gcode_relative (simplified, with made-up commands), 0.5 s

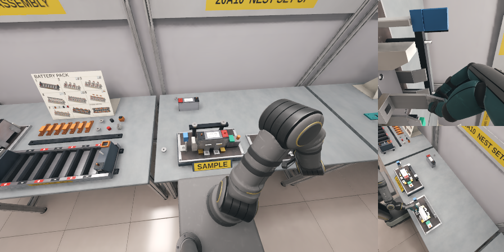R 271 -405 138, 21 -67 -71, 96 0 28, 0, tips 13 33 104, 16 44 104, 4 45 105. Base. Head -6 53. Camera 13 151 691, 60 -6 -80, -10 -100 0

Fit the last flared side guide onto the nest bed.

G91 G1 X1.4 Y0.3 Z-20.1
